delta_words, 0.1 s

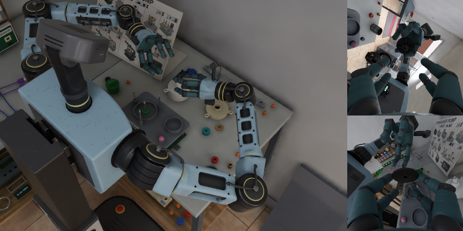R 24 949 831, -86 24 44, 50 49 71, 47, tips 19 -31 131, 19 33 131, -19 21 129, -19 -22 129. L -44 903 879, 56 19 -81, 49 -86 13, 62, tips 19 39 131, 19 -39 131, -19 -39 131, -19 39 131. Base. Camera 1230, 0 81 59, 100 0 0

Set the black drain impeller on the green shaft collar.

R left 9 up 6 away 2 tipaway 1 ccw 1 tipleft 1 close 15t500507499i500488498m500500500r500500500 L right 13 down 5 near 12 open 1t500500500i500500500m500500500r500501500 B500500500
